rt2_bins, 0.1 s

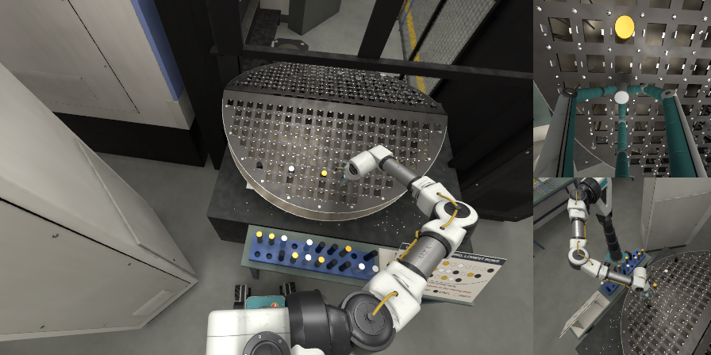R 635 -418 258, 33 -10 -94, 71 -63 32, 24, tips 0 -19 198, 14 9 199, -17 10 200. Base. Camera 41 -13 1365, 48 -1 -88, -4 -100 -1

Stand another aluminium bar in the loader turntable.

0 122 129 140 128 129 128 218 128 126 128 129 129 128 128 128 128 128 128 128
